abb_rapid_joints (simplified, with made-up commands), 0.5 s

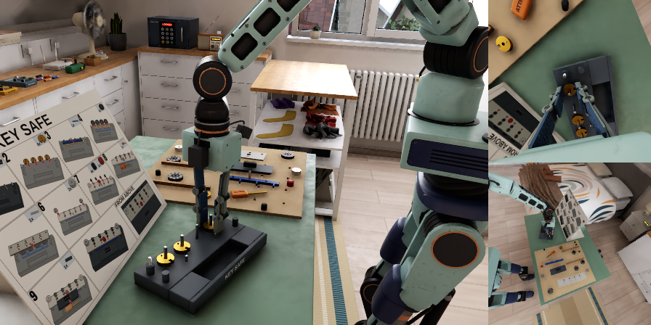R joints -57 51 -20 91 24 41 125, 428 370 51, 0 0 -100, -99 16 0, 28. Torso joints 438. Base. Camera 120 995 476, 33 -86 -40, -92 -38 5
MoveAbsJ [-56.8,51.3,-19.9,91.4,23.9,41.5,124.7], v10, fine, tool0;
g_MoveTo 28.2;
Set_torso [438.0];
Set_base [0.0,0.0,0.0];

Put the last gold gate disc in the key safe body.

MoveAbsJ [-57.0,50.7,-20.1,91.7,23.8,41.8,124.8], v10, fine, tool0;
g_MoveTo 43.2;
